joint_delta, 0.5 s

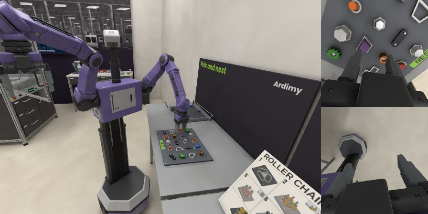R joints 157 -14 -72 77 78 -136 -11, 350 -472 1368, 0 0 -100, 0 -100 0, 94. L joints 147 12 8 112 -12 -44 18, 468 238 961, 0 -1 -100, -23 -97 1, 52. Torso joints 778. Base. Camera 996 -501 1515, -65 65 -39, 70 71 1

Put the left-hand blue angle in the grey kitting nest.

R500499500500500501499500 L652672265600362506283500 B500500500
